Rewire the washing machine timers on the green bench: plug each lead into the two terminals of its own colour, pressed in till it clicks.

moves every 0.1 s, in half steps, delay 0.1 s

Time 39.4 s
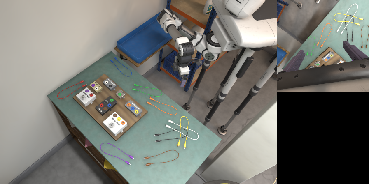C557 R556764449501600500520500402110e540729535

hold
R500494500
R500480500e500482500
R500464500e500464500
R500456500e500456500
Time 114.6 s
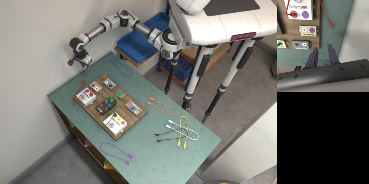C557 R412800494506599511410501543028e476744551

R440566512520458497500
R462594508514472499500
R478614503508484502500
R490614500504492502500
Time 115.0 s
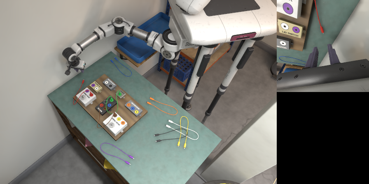C557 R401816497505597524401501517028e468749539

R498602500502496502500
R500576498
R500548500
R500522500
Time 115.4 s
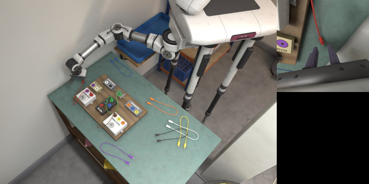C557 R400836496504597525401500515028e467760537

hold
hold
R500500500
hold
R500504500506498498500
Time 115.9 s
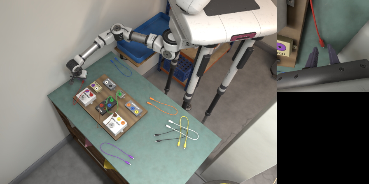C557 R400838497504597526401500515028e467761537

R500508500514498497500
R500510498516498497500
R500508498516498499500
R502508498518498499500
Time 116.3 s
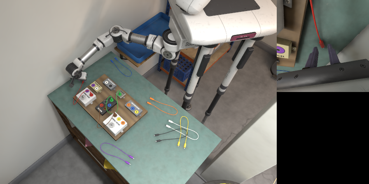C557 R400839496505594534401500513028e465761533

R502508498518498497500
R502510498516498497500
R502508500516498497500
R500510500512498500500
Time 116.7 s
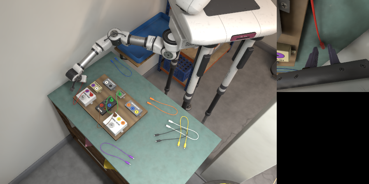C557 R401841496506589545401500512028e463762526

R500510500
R500512500
R500512500
R500510500
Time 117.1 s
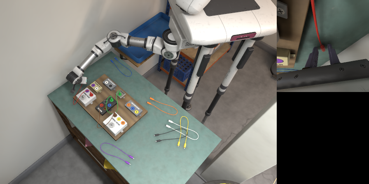C557 R401844496505587549401500511028e462763523

R500510500
R500500500
hold
hold
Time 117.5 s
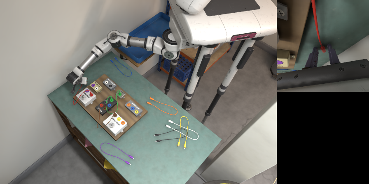C557 R401844496505587550401500511028e462763523

hold
hold
hold
R500500500500500500472
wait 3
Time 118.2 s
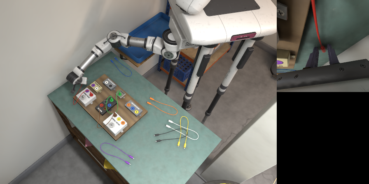C557 R401844496505587549401500511018e462763523

hold
hold
R500494500
R500482500
R500460500
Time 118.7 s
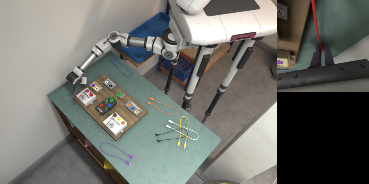C557 R401844496505587549401500511011e462763523

R500436500498500500500
R500410500494500500500
R500388500492500500500
R496380498490500500500
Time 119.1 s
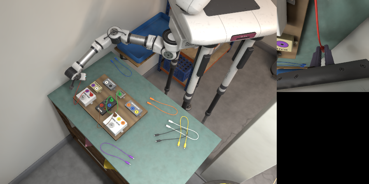C557 R401830496505588548401500511011e463755526

R490384488486502501500
R479402471482502501500
R466426447478504501500
R459452422474504503500
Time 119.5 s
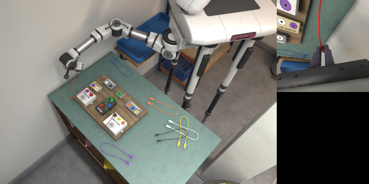C557 R398806493504592538401500512011e465743528

R462476399470506505500
R481492389464506505500
R513500387462506508500
R546502398458508508500
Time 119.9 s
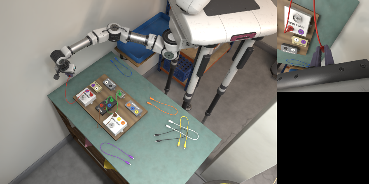C557 R391799476504598520401500515011e462744517

R576502413456510508500
R601502428452510510500e526540603
R616502441448510512500
R620504455444510512500
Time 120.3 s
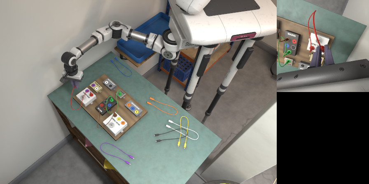C557 R403799454497599489402499521011e465749532

R619504465441510514500
R605512472439510515500
R585526478443510516500
R561546485451508514500
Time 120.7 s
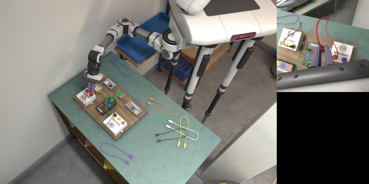C557 R430801444482583446405499530011e478766556

R540570490462506512500
R522584495474504509500
R510584498486504505500
R502568498494502502500
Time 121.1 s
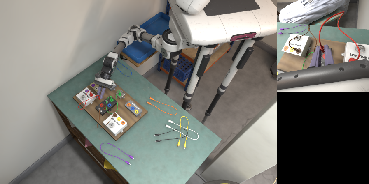C557 R439815442472562426406500535011e495791565

R500546500
R500526502
R500510502500500500500
hold
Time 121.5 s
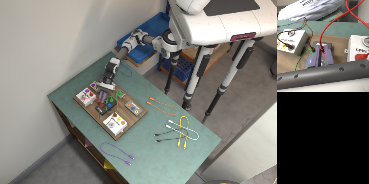C557 R440826441471559425407500536011e499798565

hold
hold
hold
R502502498
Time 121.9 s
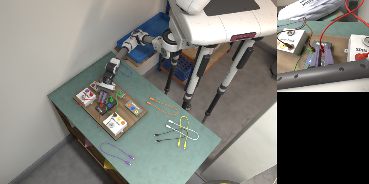C557 R440826442471559425407500536011e499798565

R502506496
R502508496
R502510498
R502512500
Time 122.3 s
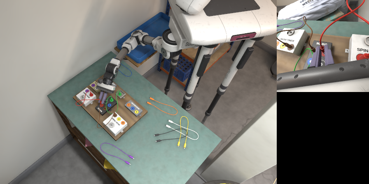C557 R440827441471559425407500536011e499799565

R500512500
R500512500
R500512500
R500514500
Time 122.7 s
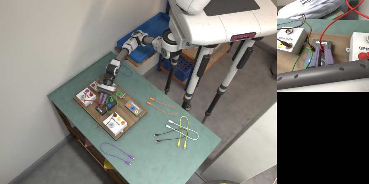C557 R440829441471559425407500536011e500800565

R500516500
R500520500
R500522500
R498526500
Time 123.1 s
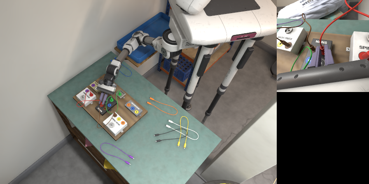C557 R440830441470558424407500536011e501801565

R498530498
R498530498
R500532500
R498504498502500500500
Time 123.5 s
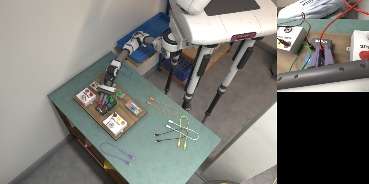C557 R440831441470557423407500536011e502802565

R498504500504500496500
hold
R498504500502500500500
hold
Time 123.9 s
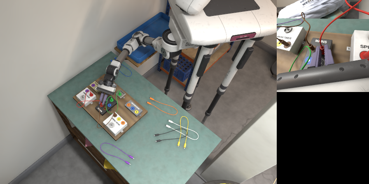C557 R440831441471558424407501536011e501801565

hold
R500500500500500500500
hold
hold
hold
R500500500500500500510
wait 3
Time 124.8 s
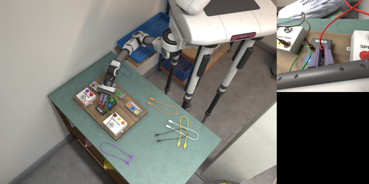C557 R440831441471558424407500536011e501801565

hold
R502498506502500500500
R505492514504500500500
R509474524508500498500
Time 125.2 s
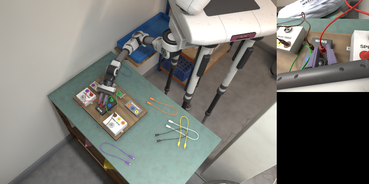C557 R440831441471558424407500536021e502801565

R511454530514500493500
R511430530526500489500
R511410524539500484507
R509402516545500482500
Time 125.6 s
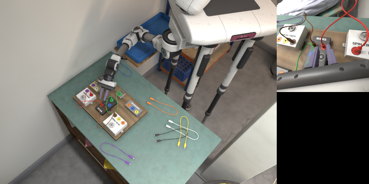C557 R442821447473568431407500536021e498790568

R504402508547500482500
R502420502537500486500
R502446498526500491500
R500472500514500493500
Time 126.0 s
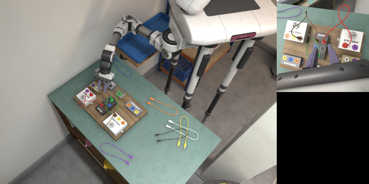C557 R443801450483588457407500536028e482761560

R500490500
hold
hold
hold
hold
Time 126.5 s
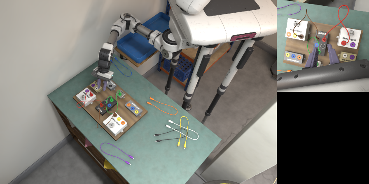C557 R443797450485591462407500536028e479756557

hold
hold
R500502500
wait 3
B495500496
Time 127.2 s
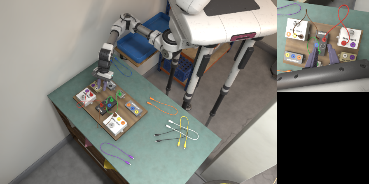C557 R443798450485591462407500536028e479756557

B485499485
B472499472
B459499460
B448499450
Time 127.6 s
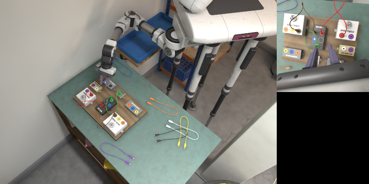C557 R448798461483591463409500542028e487756564

B442499444
B439500440
B439500440
B442500443
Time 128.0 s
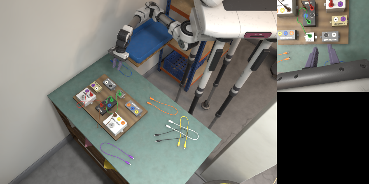C557 R466797495477591466418500557028e520756589

B448500449
B457500458
B469499469
B483499482
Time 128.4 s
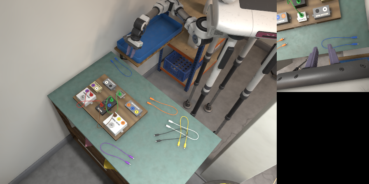C557 R486797520472591470427500568028e556756606

hold
hold
hold
hold
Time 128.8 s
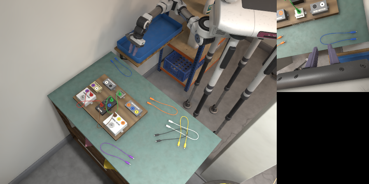C557 R488798523472591470428500569028e563756609

hold
hold
hold
R498500488502492498500
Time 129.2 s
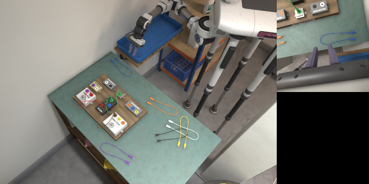C557 R488797524472591470428500569028e562756609

R497500472504482498500
R494502448506468496500
R495502428508456494500
R496502408512444494500
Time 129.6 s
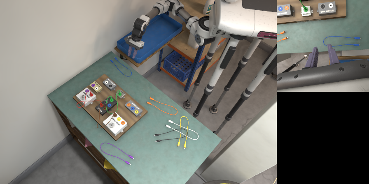C557 R487798518478593469419500559028e556755605

R500504396514436495500
R508504392516432497500
R513502391516432497500
R521502391516432499500
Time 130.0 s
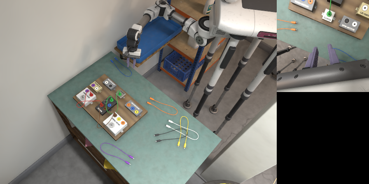C557 R488798496495596473401500517028e537752588

R527502391514432503500
R534504393514432505500
R538506396514432505500
R544512398514432507500
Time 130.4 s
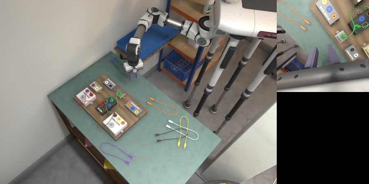C557 R494799469506599487409500459028e523749565

R548518400512434509500
R550526402510434512500
R554532404509432514500
R556536406507432514500
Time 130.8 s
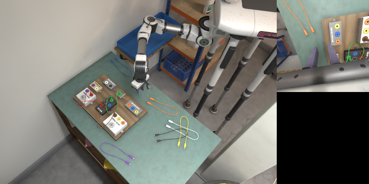C557 R505804447502600499440500420028e517747541

R560538405505432514500
R564538407505432516500
R568536409503432516500
R570534409499434516500e514514415
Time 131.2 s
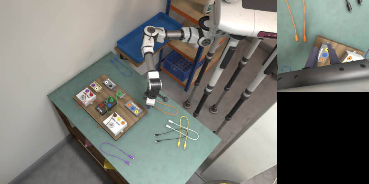C557 R518812427491600502489500401028e517749519

R572534411497434516500e517516423
R574532413495432516500e521516423
R579532415495432514500
R581532415493432512500
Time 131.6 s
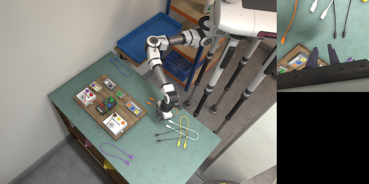C557 R532818410481598494533500406028e520752501

R581532417489432512500
R581534421486434511500
R577540427488438510500
R562542441488446508500
